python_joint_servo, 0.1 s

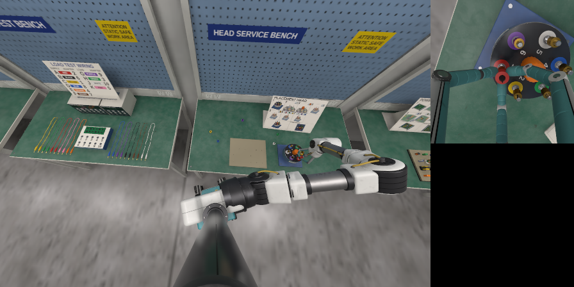R joints 27 118 -82 108 108 -34 5, 139 -726 132, 3 -1 -100, 93 -37 3, 14, tips 0 -13 199, 11 7 199, -12 6 198. Torso joints 481. Base. Camera 26 -30 1180, 35 -9 -93, -26 -96 -1
arm.servo_j([0.475, 2.062, -1.439, 1.877, 1.876, -0.592, 0.080])
arm.gripper.move(0.014)
arm.move_thumb(0.000, -0.013, 0.199)
arm.move_index(0.011, 0.007, 0.199)
arm.move_middle(-0.012, 0.006, 0.198)
torso.move(0.481)
base.move(0.000, 0.000, 0.000)

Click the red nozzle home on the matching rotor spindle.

arm.servo_j([0.475, 2.063, -1.438, 1.878, 1.877, -0.593, 0.080])
arm.gripper.move(0.017)
arm.move_thumb(0.000, -0.014, 0.198)
arm.move_index(0.013, 0.007, 0.199)
arm.move_middle(-0.013, 0.007, 0.198)
